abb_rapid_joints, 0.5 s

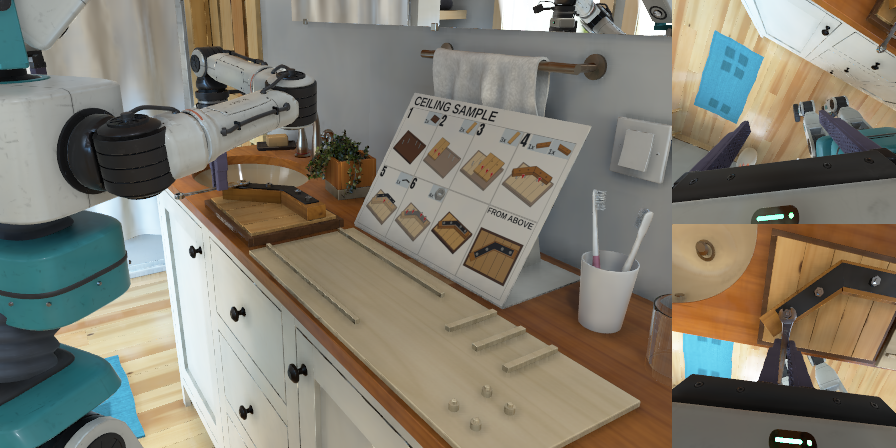R joints 96 15 -84 82 95 -98 100, 484 -38 72, 0 0 -100, -53 -85 0, 13. L joints 155 67 -116 121 -51 108 -125, 290 300 223, 0 0 -100, 0 -100 0, 128. Torso joints 345. Base. Camera -497 -796 439, 84 41 -36, 43 -90 -1
T_ROB_R: MoveAbsJ [95.8,15.3,-84.4,82.1,94.8,-98.0,99.7], vmax, fine, tool0;
T_ROB_R: g_MoveTo 13.3;
T_ROB_L: MoveAbsJ [155.5,67.4,-115.6,121.1,-50.9,108.1,-125.2], vmax, fine, tool0;
T_ROB_L: g_MoveTo 128.0;
Set_torso [344.8];
Set_base [0.0,0.0,0.0];

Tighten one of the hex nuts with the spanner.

T_ROB_R: MoveAbsJ [97.1,11.3,-86.3,75.6,95.6,-96.8,118.3], vmax, fine, tool0;
T_ROB_R: g_MoveTo 0.0;
T_ROB_L: MoveAbsJ [155.4,67.5,-115.6,121.0,-51.0,108.1,-125.3], vmax, fine, tool0;
